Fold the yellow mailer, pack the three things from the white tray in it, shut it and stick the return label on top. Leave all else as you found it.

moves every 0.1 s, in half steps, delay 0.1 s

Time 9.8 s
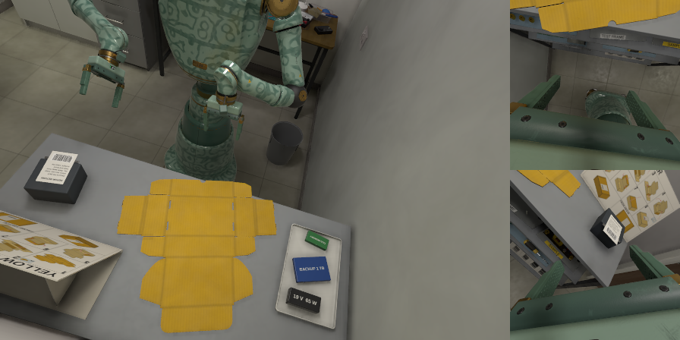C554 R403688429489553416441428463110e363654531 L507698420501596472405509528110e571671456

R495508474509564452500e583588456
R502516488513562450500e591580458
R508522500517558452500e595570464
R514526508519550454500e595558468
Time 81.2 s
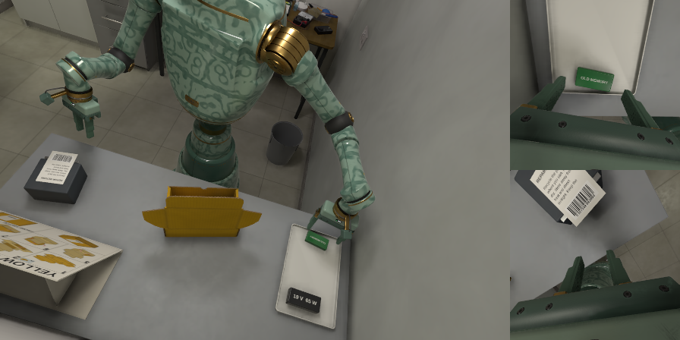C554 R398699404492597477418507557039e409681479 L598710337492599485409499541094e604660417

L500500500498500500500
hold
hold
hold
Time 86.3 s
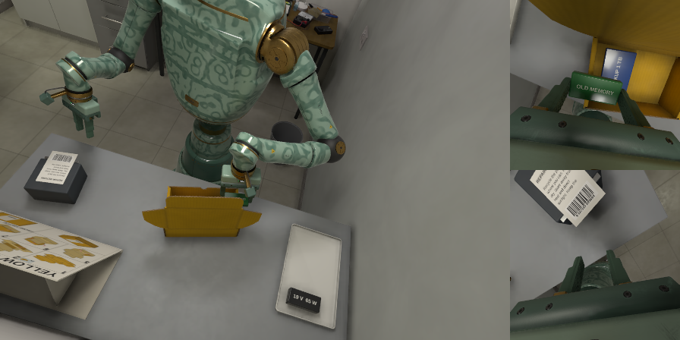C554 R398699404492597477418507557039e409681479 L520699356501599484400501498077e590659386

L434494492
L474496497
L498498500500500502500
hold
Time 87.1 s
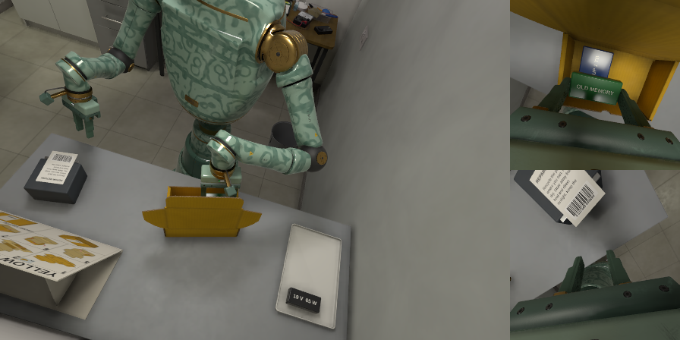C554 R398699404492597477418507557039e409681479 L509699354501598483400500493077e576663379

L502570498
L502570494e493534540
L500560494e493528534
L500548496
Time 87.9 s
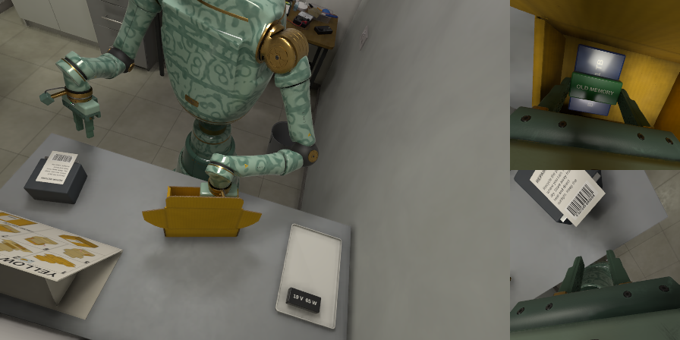C554 R398699404492597477418507557039e409681479 L509720352502599483400500493087e574673390

hold
L500494500
L500462502
L502428504
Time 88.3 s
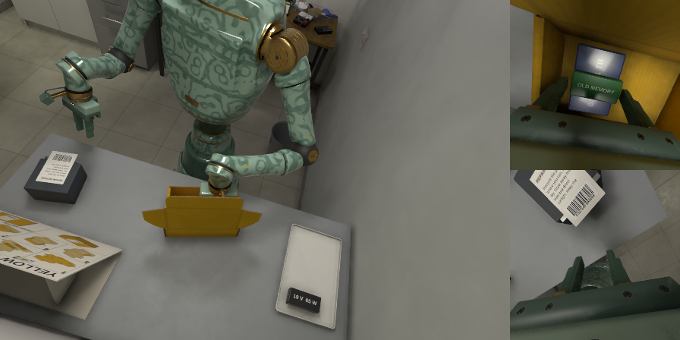C554 R398699404492597477418507557039e409681479 L509719353501599483400500493087e574673390

L518416510500498502500
L538422513500498504497
L570452516500496506500e582452512
L596482518502496508497e605450548
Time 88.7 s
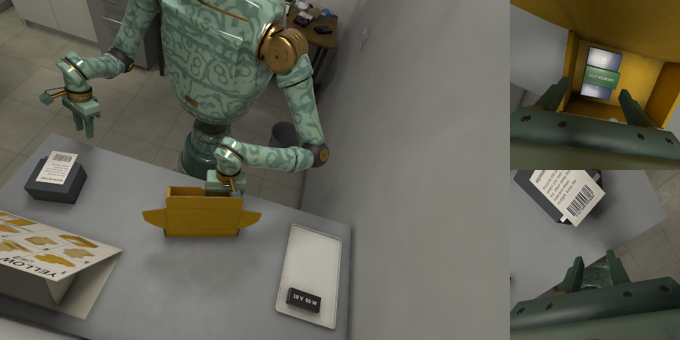C554 R398699404492597477418507557039e409681479 L514703355499598483400498492084e580666385

L610498517502496510500e612446575
L610498517500496510497e600448592
L606498516498496510500e579462610
L608500516498494508500e555482625
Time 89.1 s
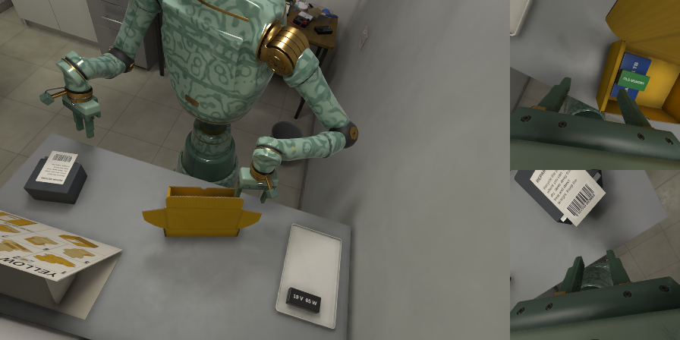C554 R398699404492597477418507557039e409681479 L534702358493598483401491489078e602656400

L610500515500494508500e533494631
L612502513500494508497
L610504497498486504500
L603506476496478500497
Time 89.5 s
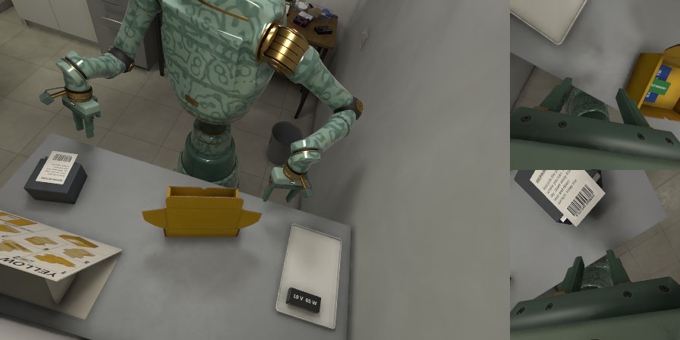C554 R398699404492597477418507557039e409681479 L560702361486597482403483485075e610653426

L577508440496466494500
L548512409496456488497e492512432
L523514389496450484500
L513512386494448482497
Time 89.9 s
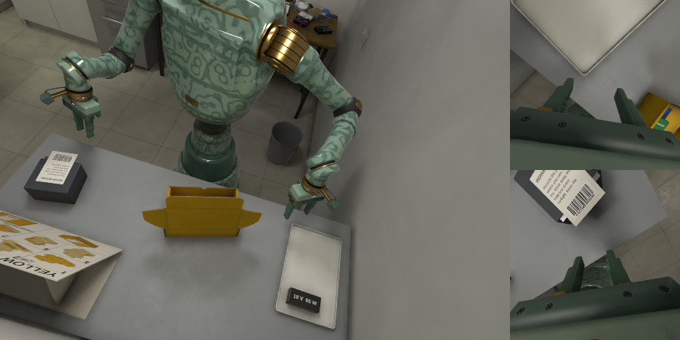C554 R398699404492597477418507557039e409681479 L574704350494597477407486465069e610653426

L509510386494450480500
L509510388494450480500e463494381
L511510388492450480500e447502387
L511508388492450482497e428514396
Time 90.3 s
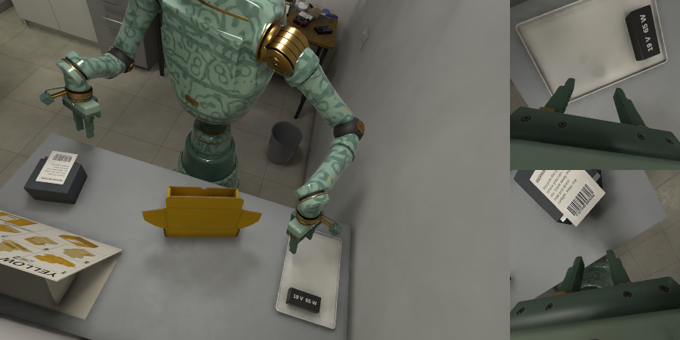C554 R398699404492597477418507557039e409681479 L577707323519595476428497431066e605652401

L511506388492448482500
L508508392492450482497
L504506400494454482500
L502506406494458484500
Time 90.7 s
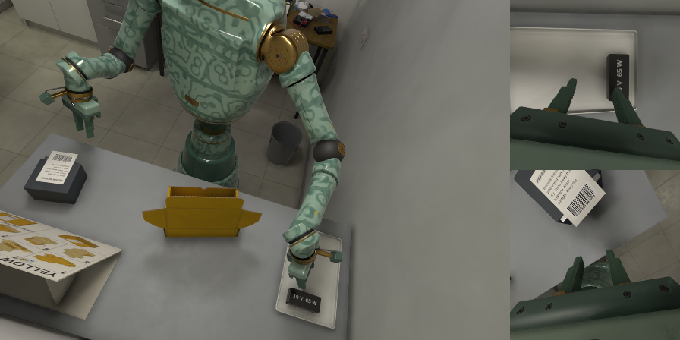C554 R398699404492597477418507557039e409681479 L579709300539590482456501410060e587656380

L500500430494470486500
L497496466
hold
hold
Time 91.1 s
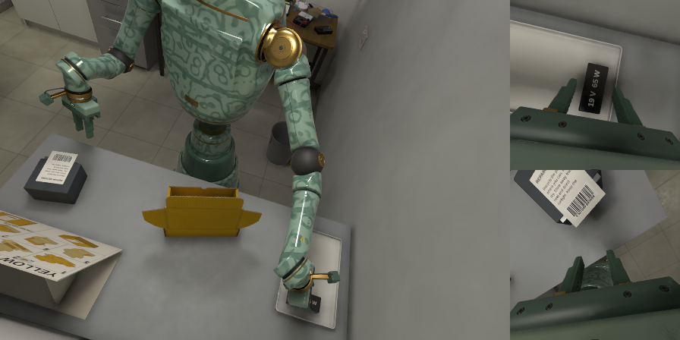C554 R398699404492597477418507557039e409681479 L580710288548587487473501404060e567653366

hold
hold
hold
L498496500
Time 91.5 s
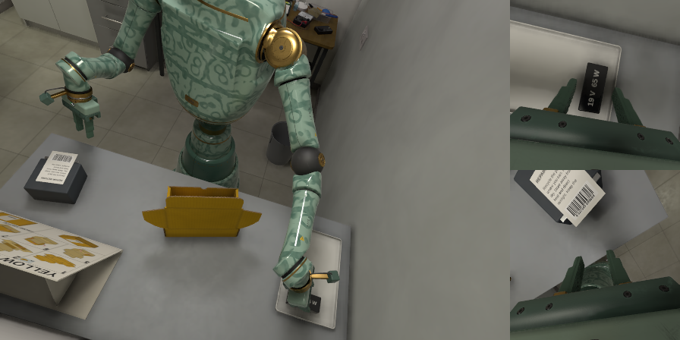C554 R398699404492597477418507557039e409681479 L579710288548587487472501404060e567653366

hold
hold
hold
L500518500
L500536500
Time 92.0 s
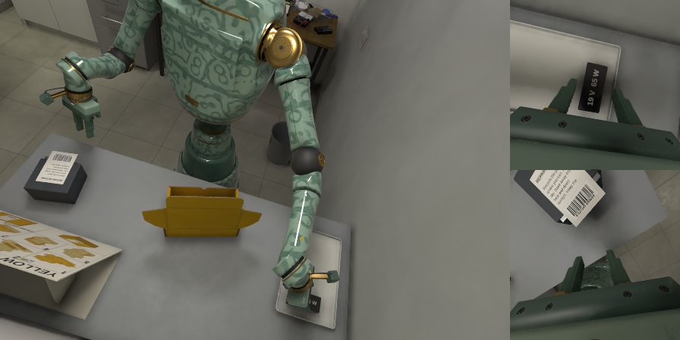C554 R398699404492597477418507557039e409681479 L579709288548587487472501404060e567653366

L500542500
L500538500
L500534502
L500530502500500500497
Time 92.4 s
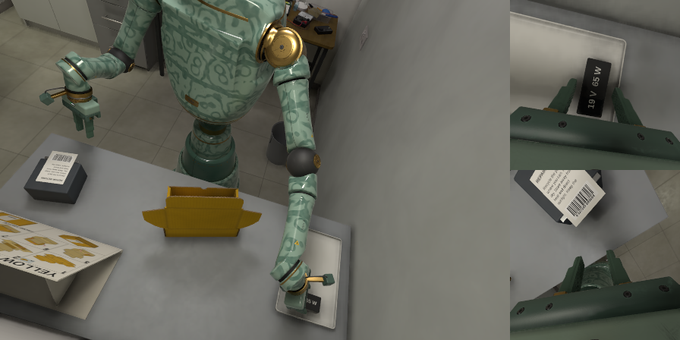C554 R398699404492597477418507557039e409681479 L579716288548587487473501404060e564653365

L500520500
L498508498500500500497
L500500498500500500497
L500498500500500500497
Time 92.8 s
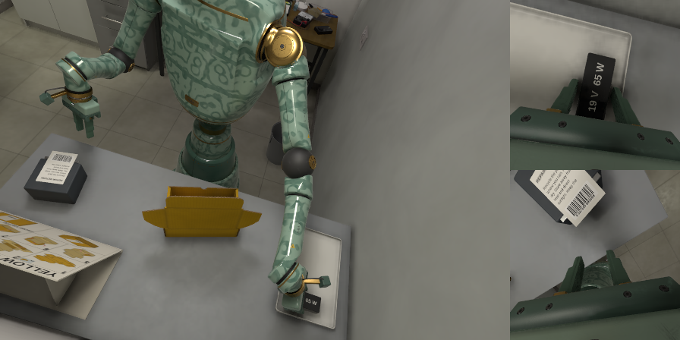C554 R398699404492597477418507557039e409681479 L579722288548587487473501404055e560653364

L500498502500500500497
L500498502500500500497
L502498500500500500497
L502500500500500500497
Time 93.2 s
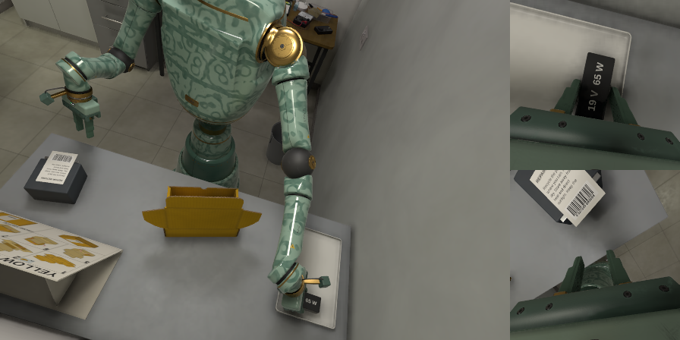C554 R398699404492597477418507557039e409681479 L579722288548587487473501404049e560653364

L500500500500500500497
L500500500500500500497
L500498500498500500497
hold
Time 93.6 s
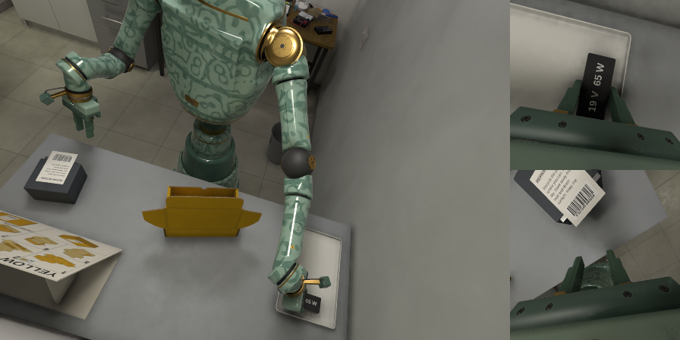C554 R398699404492597477418507557039e409681479 L579722288548587487473501404044e560653363

L500498502500500500497
L500498502500500500497
L500498500500500500497
L500498500500500500497
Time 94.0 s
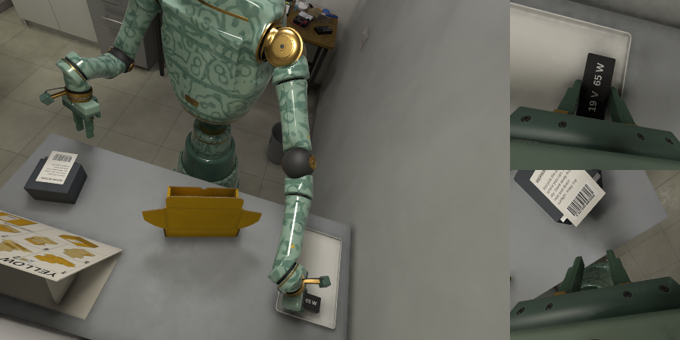C554 R398699404492597477418507557039e409681479 L579722288548587487473501404044e561653364

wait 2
L500498502500500500497
hold
L500482500
L500456500
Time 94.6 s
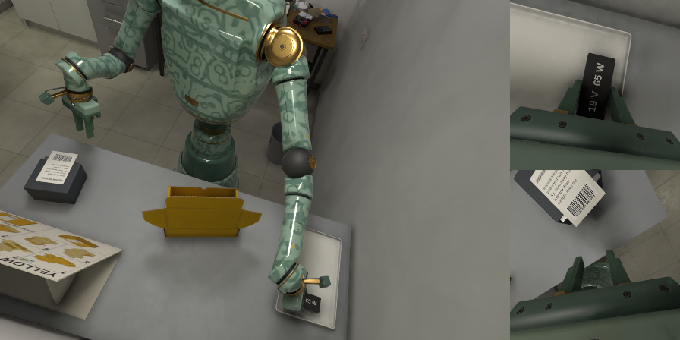C554 R398699404492597477418507557039e409681479 L579722288548587487472501404044e561653364

L502426502
L502402504
L499406524504510502500e556498521
L495432562510526508500
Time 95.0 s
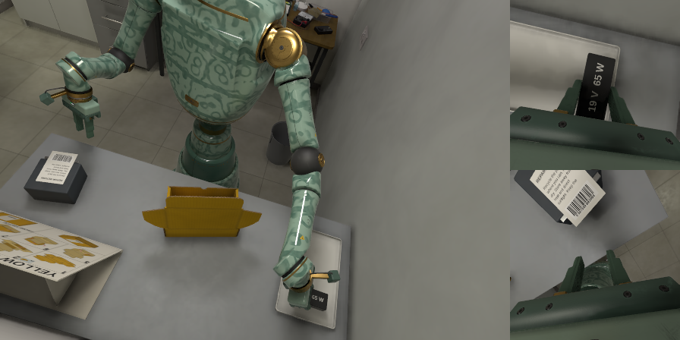C554 R398699404492597477418507557039e409681479 L579706288548587486472500404044e567653366

L494462594516538512500
L497480610520544512500
L495492616522546511500
L491494618522548513500
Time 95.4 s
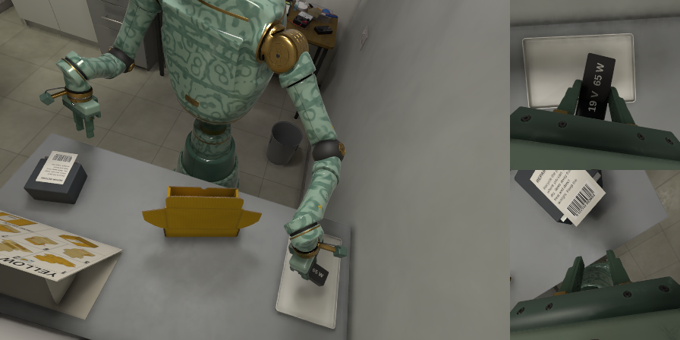C554 R398699404492597477418507557039e409681479 L578699305538591485450506414044e586655379

L491494620522548513500
L491494620522546513500
L491496620522546513500e544500583
L491496620522548513500e532508587
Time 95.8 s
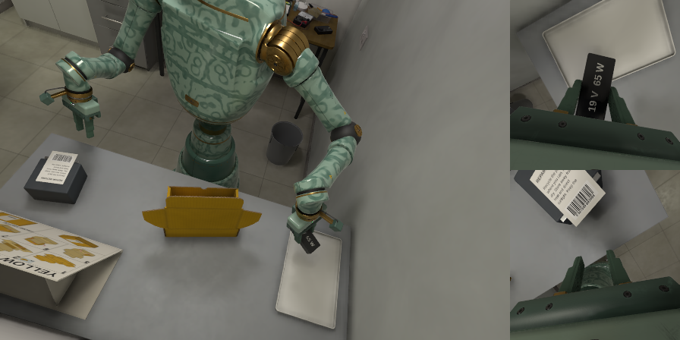C554 R398699404492597477418507557039e409681479 L576697333522597488420511441044e602653397

L487494618522548513500e526506585
L479494617520546512500e520502578
L454498595512540510500e509504554
L421502560502532508500e498508514
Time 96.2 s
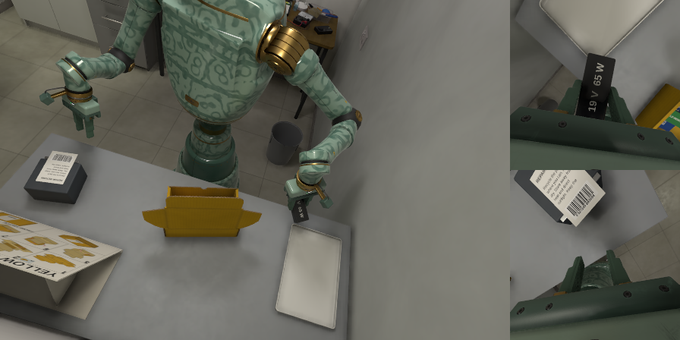C554 R398699404492597477418507557039e409681479 L573696354511599495405509469044e607655415

L399504524492520504500e487512472
L388504499484510502500e475512439
L384504485482506500500e464516421
L384504481480506500500e450522415
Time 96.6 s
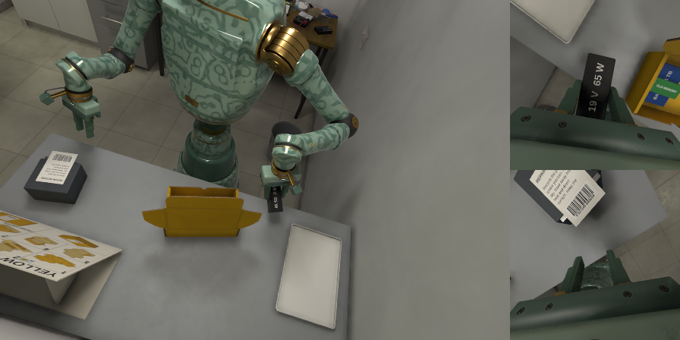C554 R398699404492597477418507557039e409681479 L551697361507599487401505485044e605657411

L386504481480504502500e434534423
L386504481480504502500e419548438
L383504479480504502500e403556452
L381502479480504502500e391558464
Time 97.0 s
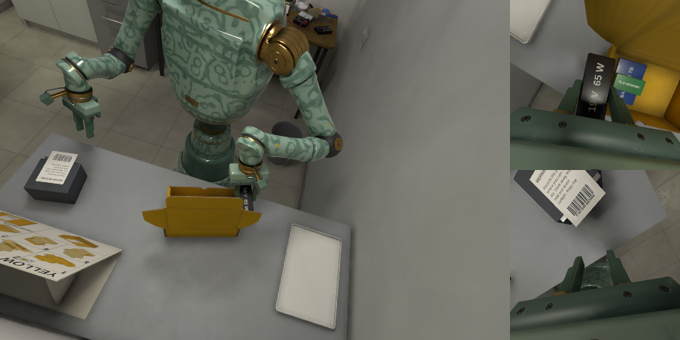C554 R398699404492597477418507557039e409681479 L527699356507596473401504488044e592664395

L382502481480504502500e387554477
L382502483478506503500
L382502483478506503500
L382500483480506502500
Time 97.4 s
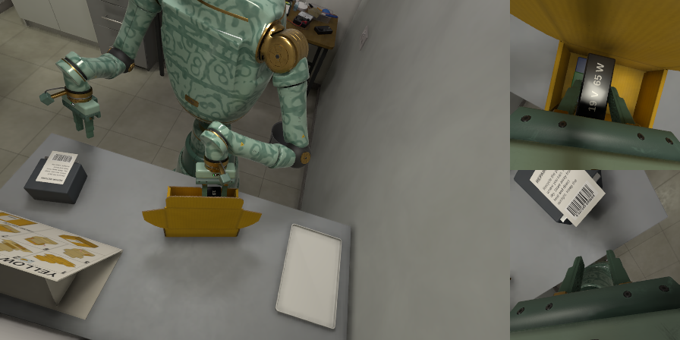C554 R398699404492597477418507557039e409681479 L503700352505591459400502491044e569675389

L406500486484504502500
L452498493
hold
L500498502
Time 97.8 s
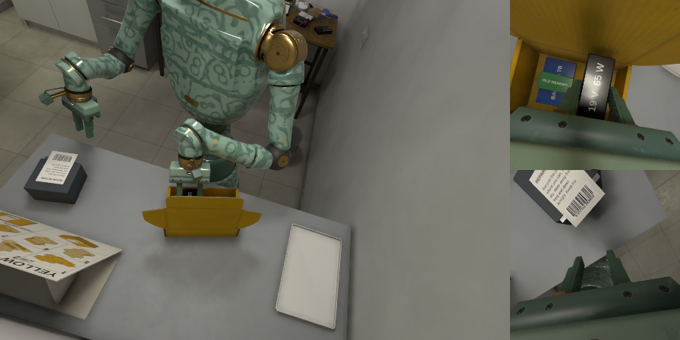C554 R398699404492597477418507557039e409681479 L488700349504587451400500493044e553678387

hold
L498498500498500500500
L498502500
L500526500
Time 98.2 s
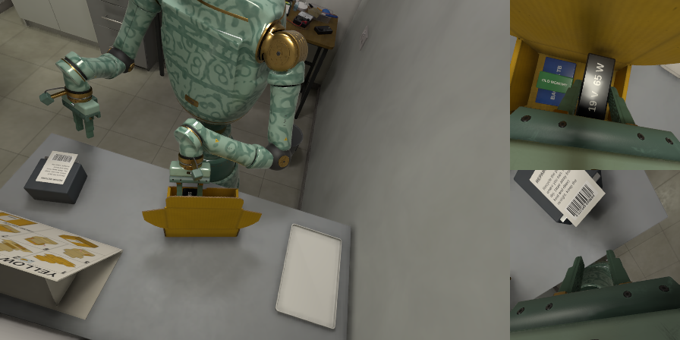C554 R398699404492597477418507557039e409681479 L488700349503587450400500493044e553678387

L502550500
L502566496e524488487
L502568494e518490488
L500558494e512494492
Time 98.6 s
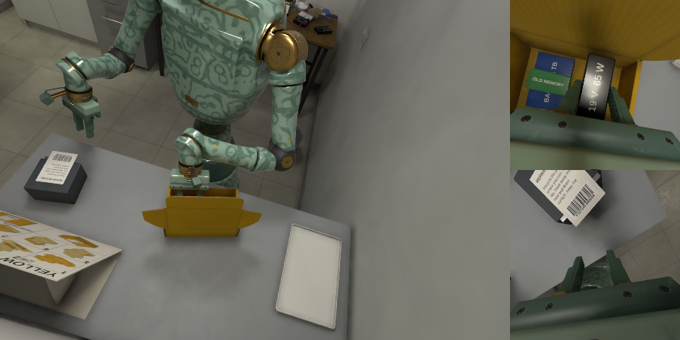C554 R398699404492597477418507557039e409681479 L488711349504587450400500493044e556676385

L500546498
L500534500
L502528502500500500510
hold
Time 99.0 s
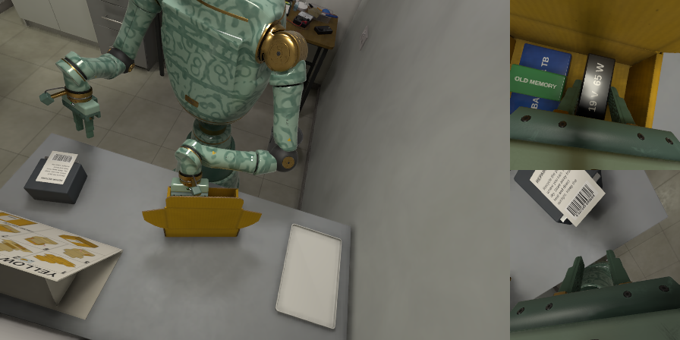C554 R398699404492597477418507557039e409681479 L488720348504587450400500493044e557675385

L500498502
L498470502
L498440504502500500500
L498420516504500500500e488504504
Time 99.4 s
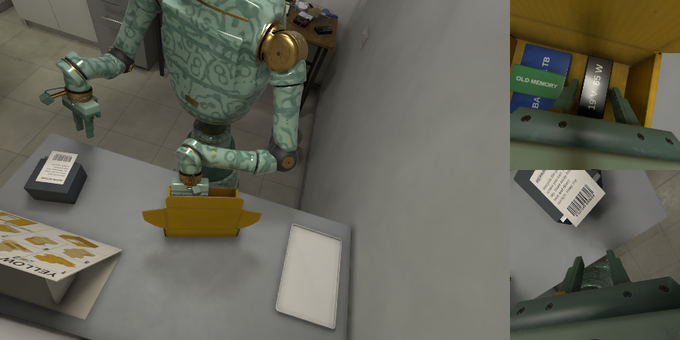C554 R398699404492597477418507557039e409681479 L488719348504587450400500493054e557676385

L499414530506500500500e478512514
L499428542512500500500
L497450544518500500500
L499474528512500500500
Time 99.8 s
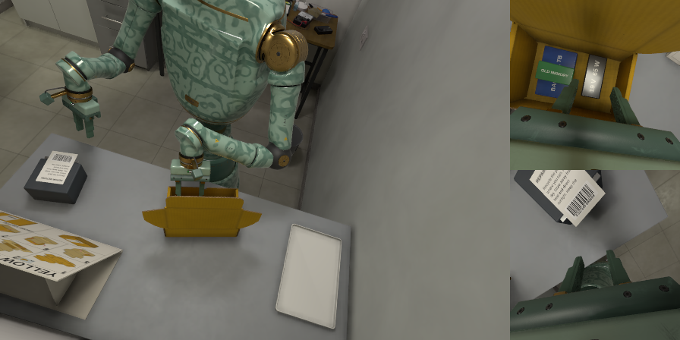C554 R398699404492597477418507557039e409681479 L487703354503589455400500493054e553678388

hold
hold
L500500500
hold
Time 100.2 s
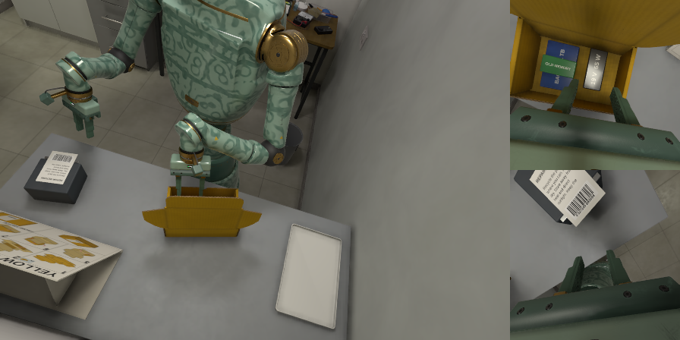C554 R398699404492597477418507557039e409681479 L487700357503591460400500493054e549681393

hold
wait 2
L502500502
hold
L502500502
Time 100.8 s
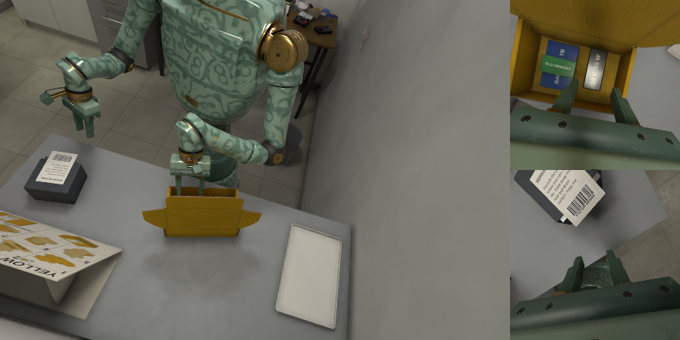C554 R398699404492597477418507557039e409681479 L487700357503591460400500493054e549682393

hold
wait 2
B500499507
B500498518
B499497532
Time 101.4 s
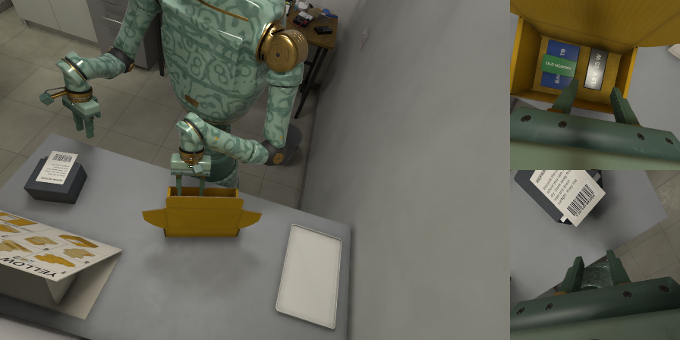C554 R398699403492597477418507557039e409681479 L488700357503591460400500492054e549682394

B499496545
B499495556
B499494564
B498493571
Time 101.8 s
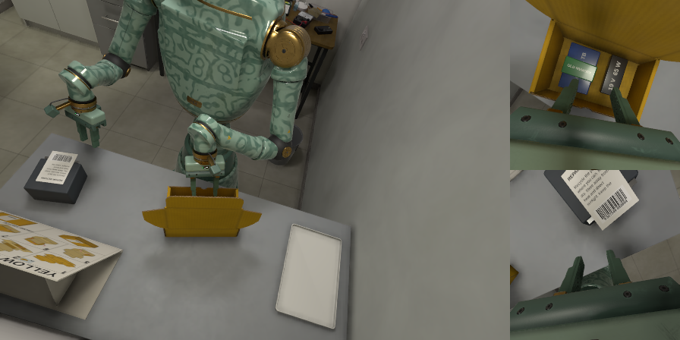C554 R406699393495597476412507546039e407681469 L500700358508591460402500480054e557682402

B498493576
B499493578
B499493576
B499493573
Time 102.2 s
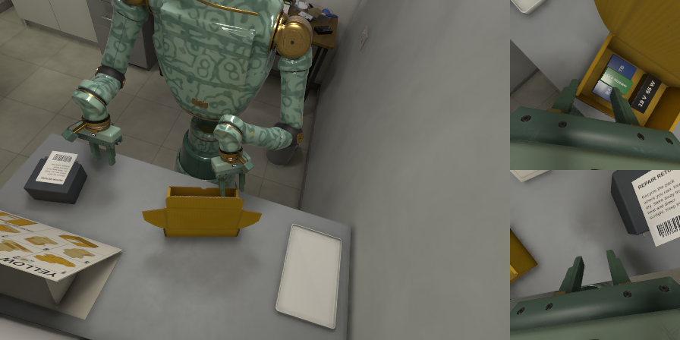C554 R422699377500597475404507526039e407681451 L522700363517591463409500459054e568682418

B499494568
L500498502 B499494560
B499495550
B499496538
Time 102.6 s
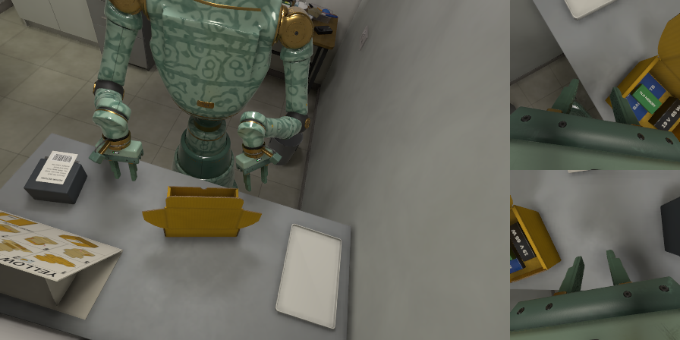C554 R440699365505597476400507506039e411681435 L541700372524591467419500442054e575682435

B499498526
B499499512
hold
hold
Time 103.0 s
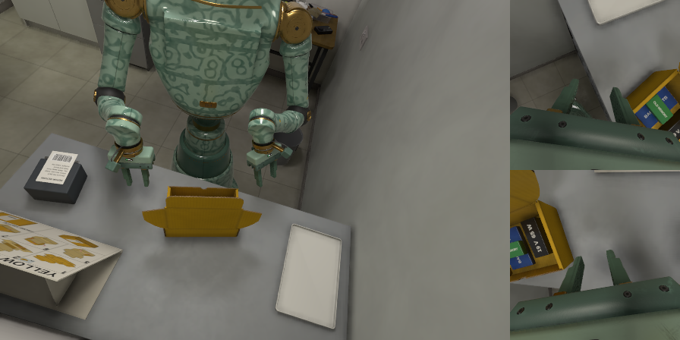C554 R448699361507597477400507498039e413681429 L548700377526591469424500435054e577682443

hold
hold
hold
R526468487494472512504e495480462 L492480480500528500500
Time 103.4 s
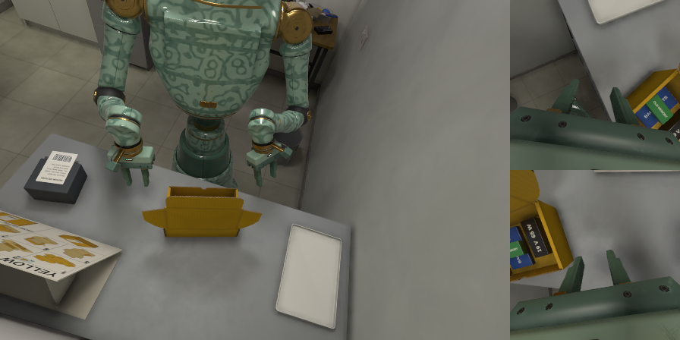C554 R448699362507597476400507498039e413681429 L548700377526591469424500436054e576682442

R553438475489444524507e482452420 L483462458500556500500
R565426469487432528500e476428399 L483454448500568500500
R565428469487432528500e482418400 L483454448498568500497
R563426471487432528500e494412406 L479452450498570500500
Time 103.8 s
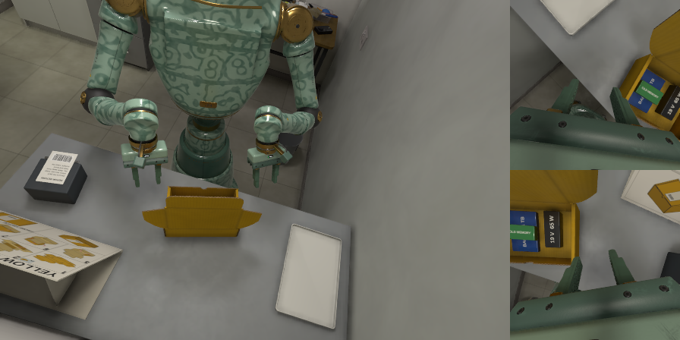C554 R457689357502596472406492466046e410672416 L545694370516591463407500462054e584675435

R565424471487430528505e506408412 L479452452498570500500
R567426470487430528500e518410424 L479452452500568502500
R567426468487430528503e535424439 L479454452500568502500
R567424468487432528500e545432449 L481454454498568500500
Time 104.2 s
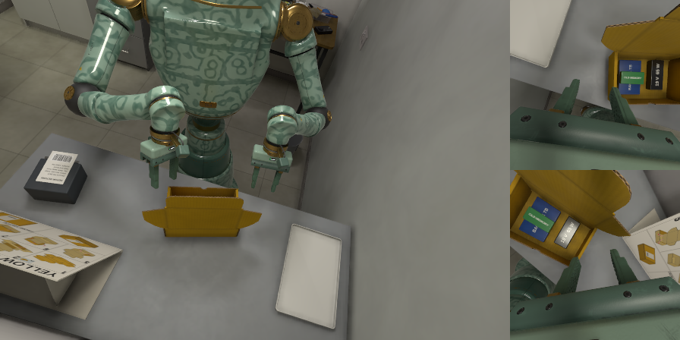C554 R472672350498592461443467425054e411654397 L540683358492591460402500518051e589668427

R567424468487432528500e553442459 L481454454498568500500
R567426460487434526500 L481454446498568500500
R563432449487440524500 L485456436498562500500e469466445
R543452435490460516500 L492472432498540500500
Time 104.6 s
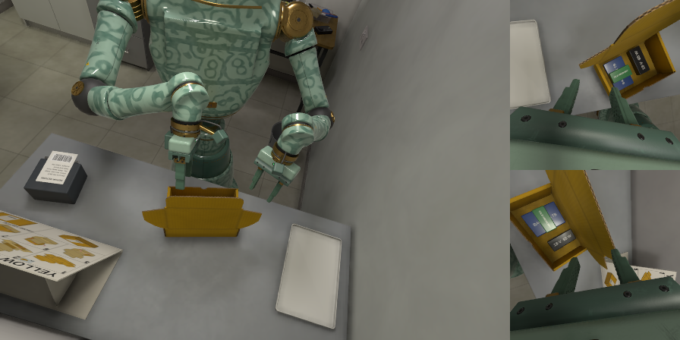C554 R485659343500588453486454412054e423641388 L537675349476591466418500558051e587661418

R520474432496482506503 L499488438498518500500
R505488454 L501498462
hold
R500498500
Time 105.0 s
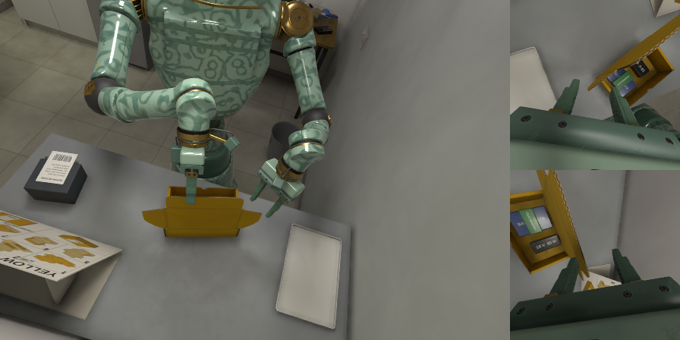C554 R491652330503587451507451413057e432637386 L536671336469591471431500573051e581656409

R500500502498500500500 L500498502
L500500500
hold
hold
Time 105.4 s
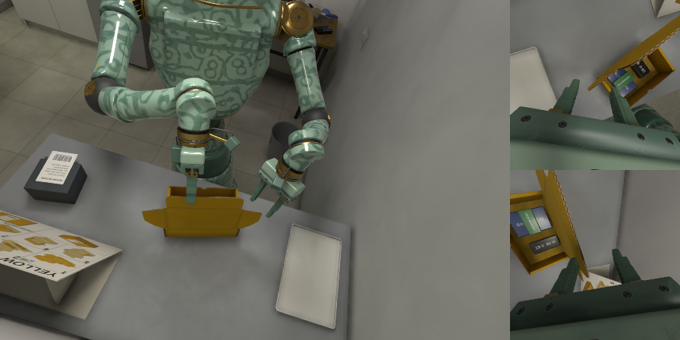C554 R491652330503587450507450414057e432637386 L536671336470591471431500572051e581656409

hold
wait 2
R498520500
R498542500
R500554500
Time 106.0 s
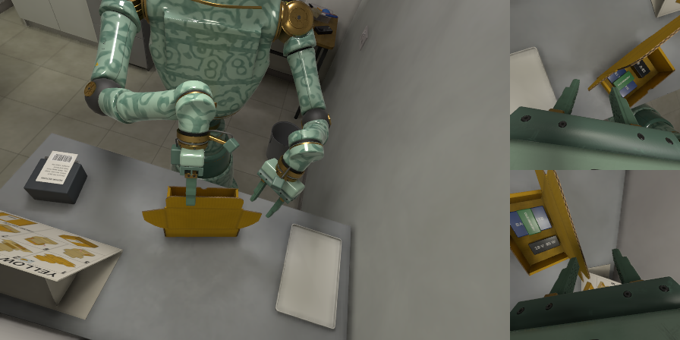C554 R491653330503587450507450414057e432638386 L536671336470591470431500572051e581656410

R500552500 L500498500
R500552500
R500548500498500500477
R498534504494500498500
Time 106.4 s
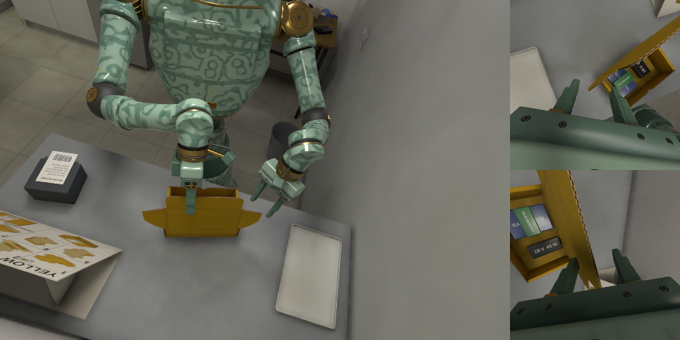C554 R491665330503587450507450413057e430644389 L536671336470591470431500572051e581656409

R498522512488500498460
R499516522480500498466
R497522528472500499500
R497518526460500497500
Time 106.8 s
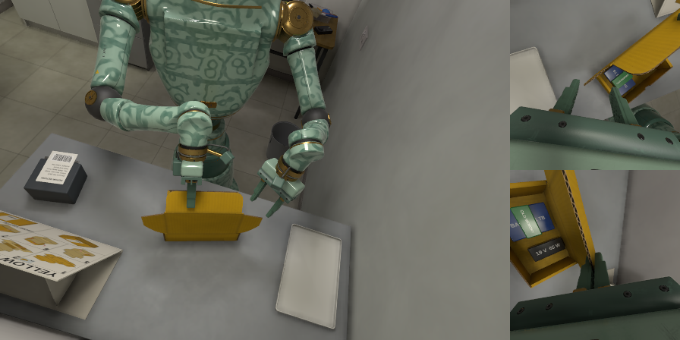C554 R491670333504580441506441420002e427649392 L536671337470591470431500572051e581656409

R496518520450500497500
R498516516446500497500
R498516514446500497500
R496514514446502497500
